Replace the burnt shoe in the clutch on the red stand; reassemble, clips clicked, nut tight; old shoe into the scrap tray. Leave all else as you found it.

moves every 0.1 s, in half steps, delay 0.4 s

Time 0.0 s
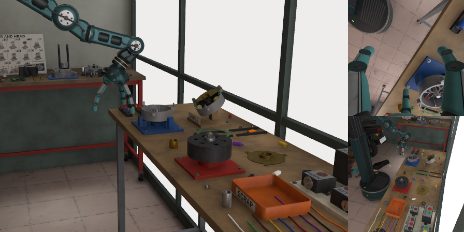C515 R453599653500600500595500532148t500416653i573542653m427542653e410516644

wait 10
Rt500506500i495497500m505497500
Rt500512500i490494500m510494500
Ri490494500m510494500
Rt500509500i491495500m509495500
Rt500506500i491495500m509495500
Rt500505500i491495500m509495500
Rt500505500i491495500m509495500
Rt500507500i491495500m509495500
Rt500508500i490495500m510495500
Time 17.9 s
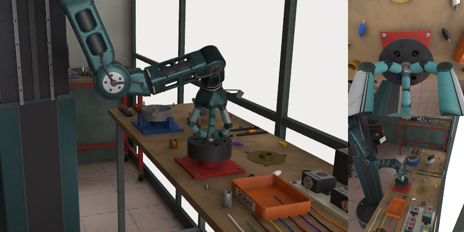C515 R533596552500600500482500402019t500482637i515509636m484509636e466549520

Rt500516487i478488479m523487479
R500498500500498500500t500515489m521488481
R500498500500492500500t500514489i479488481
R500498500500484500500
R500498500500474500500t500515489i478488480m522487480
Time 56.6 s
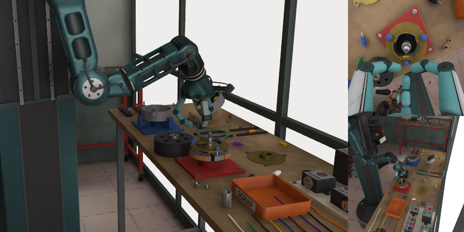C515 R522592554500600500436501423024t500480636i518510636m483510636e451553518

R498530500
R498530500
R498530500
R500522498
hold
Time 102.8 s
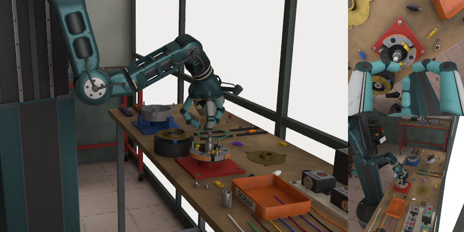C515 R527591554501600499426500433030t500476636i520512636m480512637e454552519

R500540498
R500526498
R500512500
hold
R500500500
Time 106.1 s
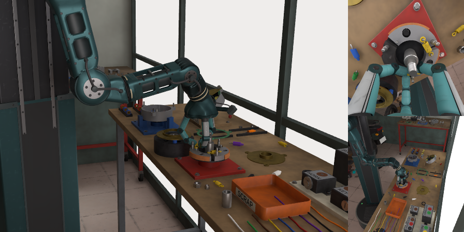C515 R526604557500600500427500431005t500495636i509505637m484509637e452553519

R468450544498460500500
R448476568498440502500t500502499i495497496m506497497
R440492576500430502500
R438498578500430502500t500502498
R440502576500430500500i494497495m507496496
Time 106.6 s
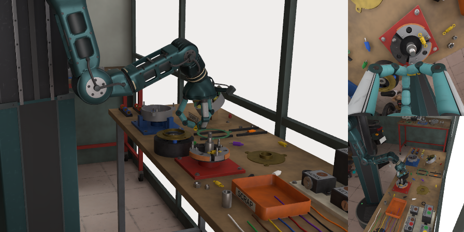C515 R523590561501600500436500423006t500495636i509505637m484509637e454552521

R440500578502430500500t500503498
R442500578502430502500
R440500576500430502500
R440500576500430502500
R440504578502430502500
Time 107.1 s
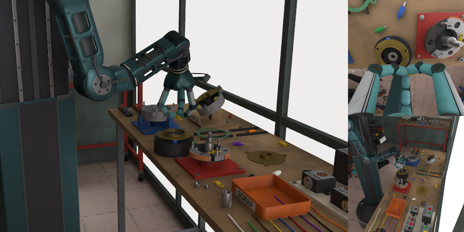C515 R506589583501600500500500400005t500495636i509505637m484509637e455551526

R440510578502430502500
R448532566500440502500
R464568546500458500500
R480596524502476500500
R492608508
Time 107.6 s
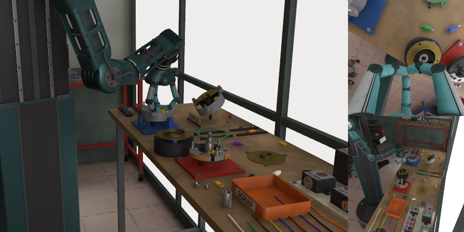C515 R492590601501600500553499415005t500495636i509505637m484509637e459548538

R500596500
R502574498
R500548500500500500500
R500532500
R500518500t500501499i496498497m505497497
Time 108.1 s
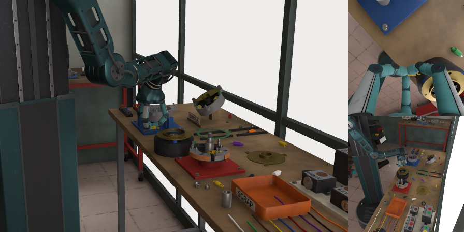C515 R487614607501600500570500428005t500495636i509505637m484509637e460546542

hold
R500502498
hold
hold
Rt500500499i497498497m504497497
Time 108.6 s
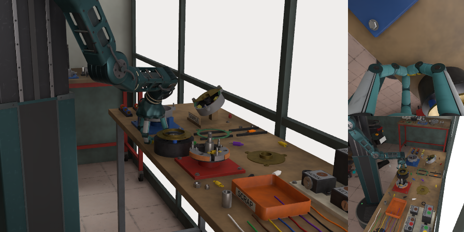C515 R487620607500600500570500428005t500495636i509505637m484509637e461545544

R500500500t500492500i503502498m501499498
Rt500484502i509505499m497502499
Rt500483502i511506500m496502500
Rt500488501i510506501m495503501
Ri506503501
Rt500499499m499501500
hold
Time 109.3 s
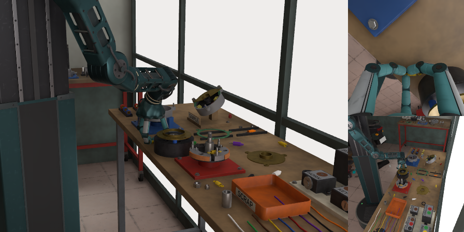C515 R487620607500600500570500428016t500485637i513507635m484509636e461545544

hold
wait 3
R500484500
R500456500
R500426500
R500402500
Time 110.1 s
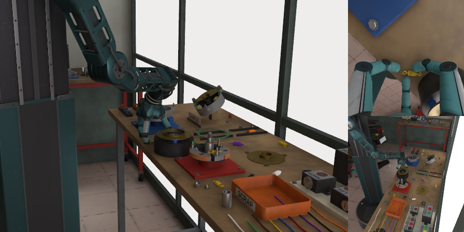C515 R487620607500600500570500428030t500477636i520512637m480512636e461545544

R500392496
R504390492500502500500
R522410476500512500500
R550442450500524502500
R570474428498532502500
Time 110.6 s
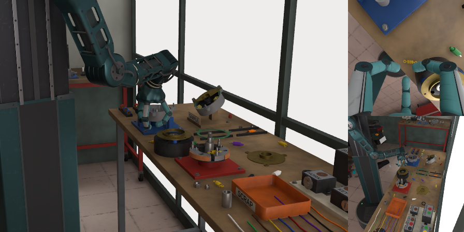C515 R487598607501600500570500428030t500477636i521512637m480512636e459546542

R578492418498534500500
R580500416498536500500
R578502416500536500500
R578500418500536500500
R578500420498536498500
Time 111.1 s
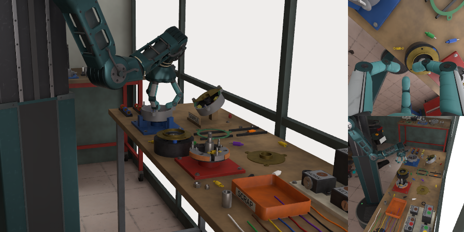C515 R500587594500600500554500416030t500477636i521512637m480512636e462547536

R580500418498536498500
R578500418498536500500
R570500426500532500500
R558500440500526500500
R538500462500516498500
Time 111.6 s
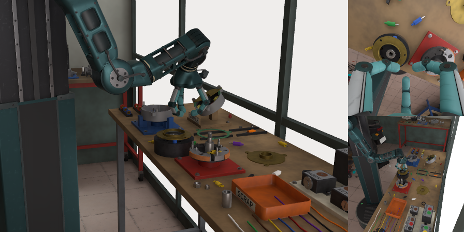C515 R520587573500600500525500403030t500477636i521512637m480512636e467548527

R516500484498508498500
hold
hold
R500500500
Rt500497502i502501502m498501502
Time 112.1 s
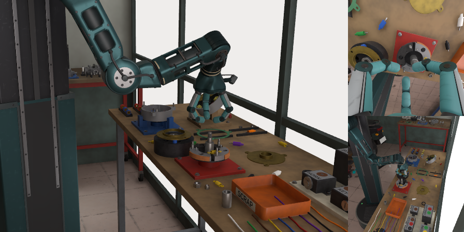C515 R532587559500600500505500400030t500477636i521512637m480512636e472546523

Rt500485511i513507511m487508511
Rt500465518i532518518m468519518
Rt500448514i545526514m454526514
Rt500455505i541524505m459524505
Rt500471499
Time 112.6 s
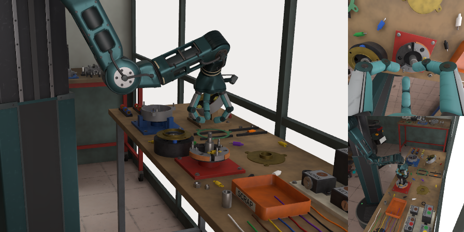C515 R532587559501600500505500400037t500473639i523513640m477513639e472546523

Rt500488498
hold
hold
hold
Rt500508501i493496501m508495501
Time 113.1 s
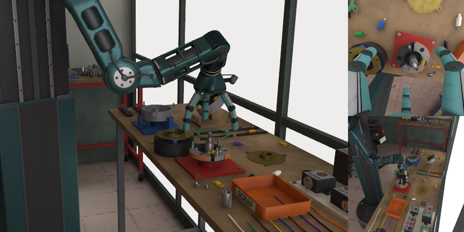C515 R532587559501600500505500400148t500417653i572542653m428541653e472546523

Rt500513503i477487506m523486506
Rt500513503i476486506m523486506
Rt500512502i476486504m523486503
Rt500509501i476486501m523487501
Rt500508500i477487499m522488499
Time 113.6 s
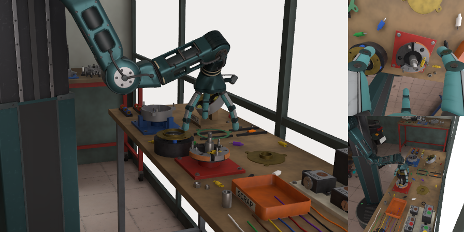C515 R532587559501600500505500400136t500422654i566538654m435538654e472546523

Rt500508499i480488498m518489499
Rt500509498i481489497m517490498
Rt500512497i483490497m516491498
Ri484491497m516491497
Ri487493496m515491496
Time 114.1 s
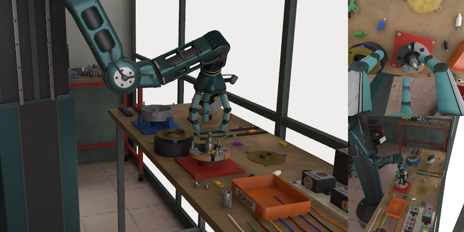C515 R532587559501600500505500400068t500439655i528516657m471517657e472546523

hold
hold
hold
hold
hold
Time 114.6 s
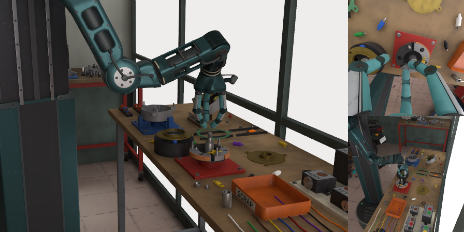C515 R532587559501600500505500400031t500450653i509505653m490506653e472546523

hold
R498522498
R498544498
R498560498
R500558500
R500550500
R500540500502500500500
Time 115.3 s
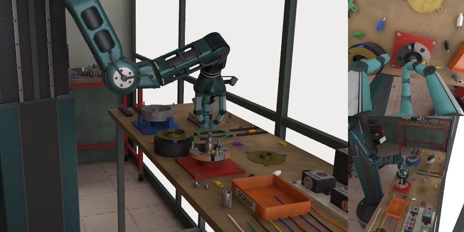C515 R532593559500600500505500400029t500450652i508505652m492504653e471547523

R500532500
R500528500
R500518500
hold
hold
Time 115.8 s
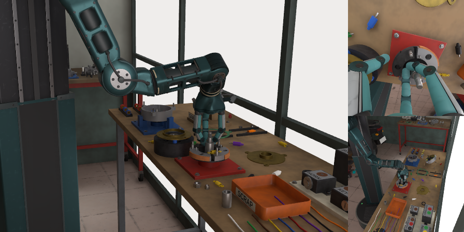C515 R532604559500600500505500400029t500450652i508505652m492504653e469547522

hold
R500500502t500505500i496498500m504498500
hold
Rt500505500
R500500502t500505500
R500500502t500505500
Rt500505500
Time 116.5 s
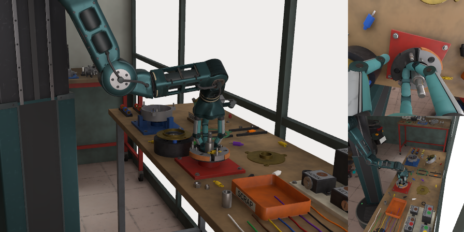C515 R532606559500600500505500400027t500452653i507504653m493504653e469547522

Rt500505500
Rt500505500
Rt500505500
Rt500511497i484491490m516491490
Rt500525491i469482474m531482474
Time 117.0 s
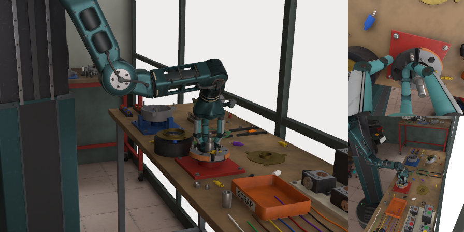C515 R532606559500600500505500400021t500460653i507504654m493504654e469547522

Rt500537482i459476455m541476454
hold
Rt500536482i459476455m541476454
hold
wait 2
R500490500
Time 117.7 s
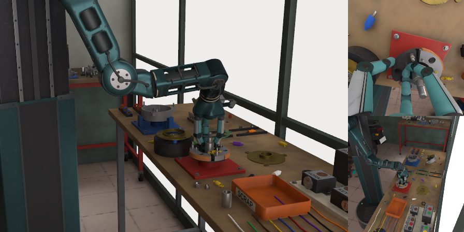C515 R532606560500600500505500400014t500465651i505503653m495503653e469547523

R500480498
R500472498
R500470498
R500470500
R500470500
R500468500
R500460500
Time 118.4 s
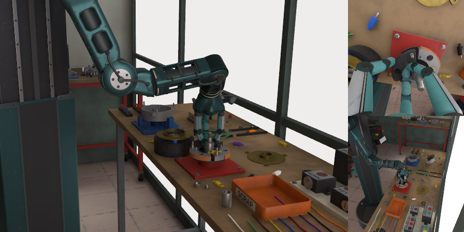C515 R532601560500600500505500400014t500465651i505503653m496503653e469547523

R500452500
R500446500
R498462500
R498482500
hold
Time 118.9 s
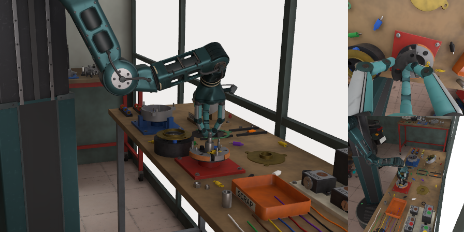C515 R532592560500600500505500400014t500465651i505503653m495503653e470547523

hold
R512498474500508500500
R524498446500518500500
R536498420500526500500
R542500406500530500500
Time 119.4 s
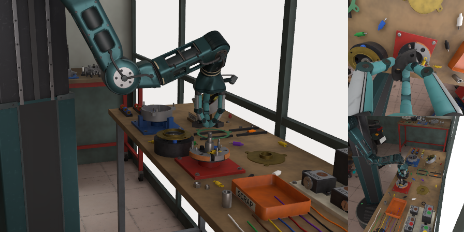C515 R532587560500600500505500400014t500465651i505503653m495503653e471547523

R546500398500534500500
R546498398500534500500
R546498400500534500500
R544498400498534500500
R544500400498534500500
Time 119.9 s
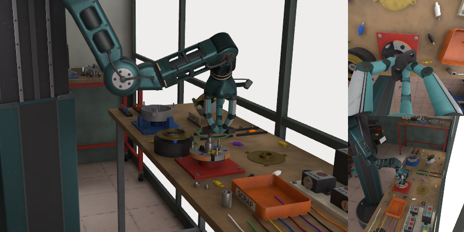C515 R542587537500600501479501402014t500465651i505503653m495503653e474546516

R546498400498534500500
R546498400500534500500
R546502400500534498500
R542518406500530498500
R536536418498526498500
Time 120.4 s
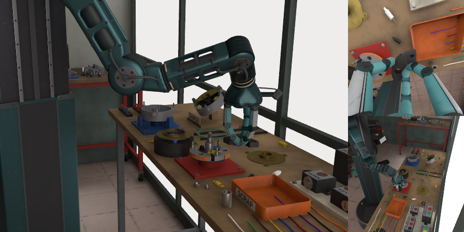C515 R552587514500600500454500411014t500465651i505503653m495503653e480543507

R522550448498518500500
R510552478
R500534496
R500512502
R500500502500500498500
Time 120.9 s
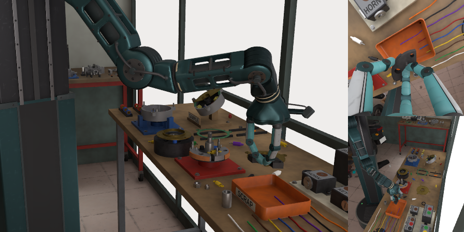C515 R561594492500600500433500425014t500465651i505503653m495503653e486537498

hold
R500502500
R502524502
R504548502500500498500
R504562502
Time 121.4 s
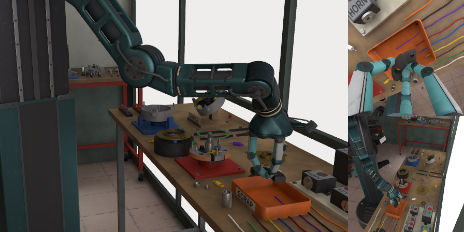C515 R562599492500600500433500426014t500465651i505503653m495503653e487537498

R502562500
R500548500
R500532500
R502514500
hold
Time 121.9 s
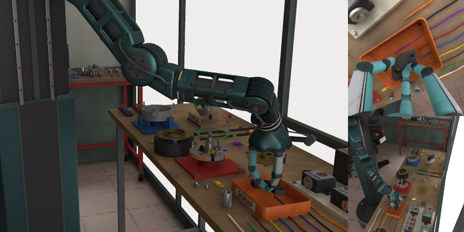C515 R562610492501600500433501426014t500465651i505503653m495503653e489535497

hold
hold
Rt500515495
Rt500475499
Rt500473499
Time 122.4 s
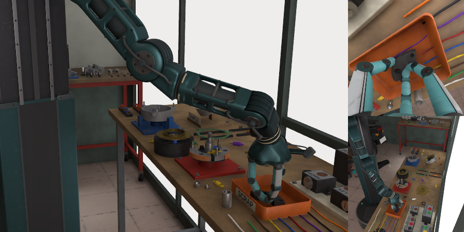C515 R562615492501600500433501426014t500465651i505503653m495503653e491533497

Rt500472498
Rt500491500
Rt500507501
Rt500512502
Rt500510501
Rt500505501
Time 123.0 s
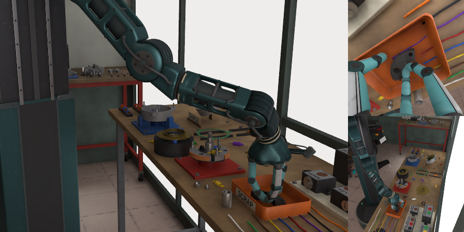C515 R562614492501600500433501426033t500436650i505503652m496502653e491533497

hold
hold
R498500500
R498496498
R498480498
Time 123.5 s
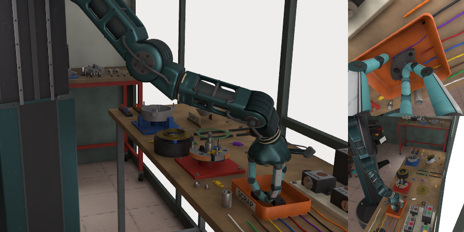C515 R562615492501600500433501426024t500449652i505503652m496502653e491533497

R498458498
R498436500
R500422500
R500418500
R500424500
R500452500
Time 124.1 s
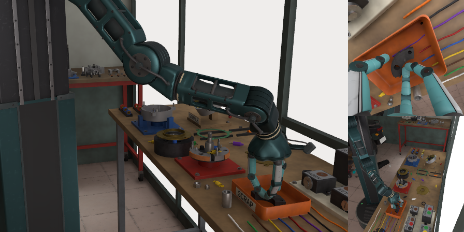C515 R562609492501600500433501426024t500449653i505503652m496502653e488536497

R500482500
hold
hold
Rt500497501i469482472m532482472
Rt500485503i498499498m502499498
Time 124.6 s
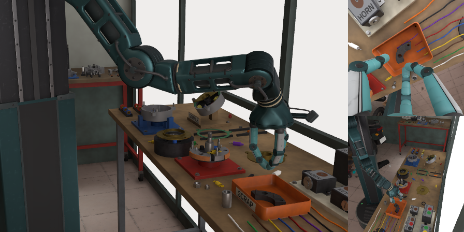C515 R562592492501600500433501426024t500449653i505503652m496502653e486537498

Rt500472501i546526507m455526507
Rt500472499i561535503m439535503
Ri558533501m441534501
Rt500491498i534519495m465520495
Rt500498499i519511493m481511493
Rt500499500
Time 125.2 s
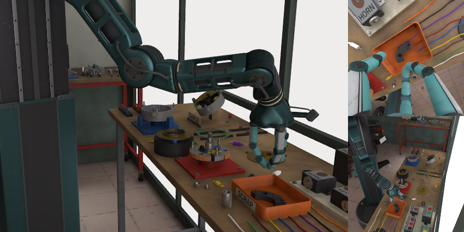C515 R562592492501600500433501426063t500429655i521512658m479512658e486537498

Rt500499500
Ri502501499
Rt500508500i496498500m504498500
Rt500521505i482489505m513493503
Rt500535507i476486506m513492503
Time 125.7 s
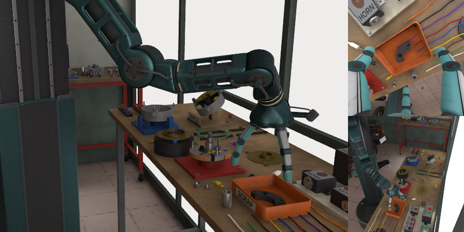C515 R562592492501600500433501426148t500417653i572542653m428542653e487537498

Rt500535504i476486504m513492502
Rt500535501i476486502m511494501
Rt500535496i477487499m509495499
Rt500532494i480488499m508495499
Rt500524494i481489498m508496498
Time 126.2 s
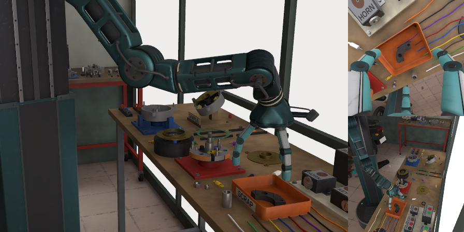C515 R562592492501600500433501426113t500441659i556532657m438536655e487537498

Ri483490498m508496498
Ri484490497
Ri484491496
hold
hold
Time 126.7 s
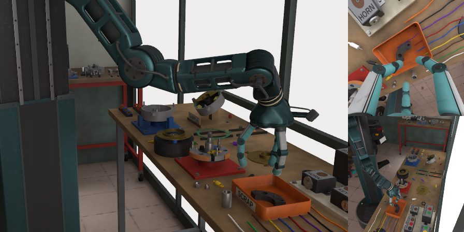C515 R562592492501600500433501426047t500489653i525515657m452528654e486537498

R498472504
R494446512
R482436538
R468448566500502502500
R458468588
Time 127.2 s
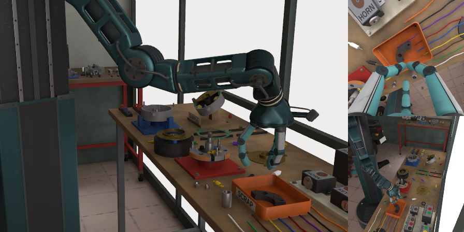C515 R562592492501600500433501426029t500492652i508505653m456525653e486537498

R454488598
R452498602500502500500
R452500600
R452500600500502500500
R452500600
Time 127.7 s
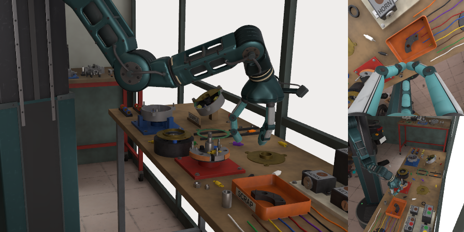C515 R556580506501600500432501426029t500492652i508505653m456525653e480543506

R454500600500502502500
R456502596
R462500582502502500500
R470500562502502500500
R484500534
